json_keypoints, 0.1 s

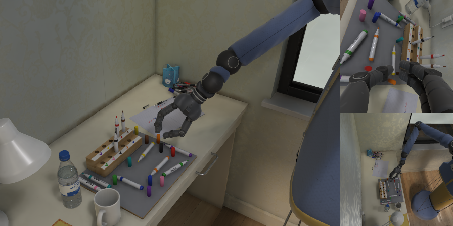R 674 -277 116, 51 41 -75, 82 3 57, 13, tips 0 -18 177, 15 17 178, -15 17 178. Base. Camera 151 670 922, 39 -74 -56, -87 -48 3
{"arm": {"points": [612.8, -326.8, 206.2, 660.9, -277.7, 106.4, 687.6, -276.7, 125.1], "thumb": [0.0, -18.2, 176.8], "index": [15.2, 17.0, 178.3], "middle": [-15.2, 17.0, 178.3]}, "base": [0.0, 0.0, 0.000]}

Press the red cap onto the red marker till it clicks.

{"arm": {"points": [613.7, -319.3, 214.7, 642.9, -284.7, 102.3, 670.0, -273.8, 117.5], "thumb": [0.0, -18.5, 177.1], "index": [15.2, 17.8, 177.9], "middle": [-15.2, 16.5, 177.5]}}
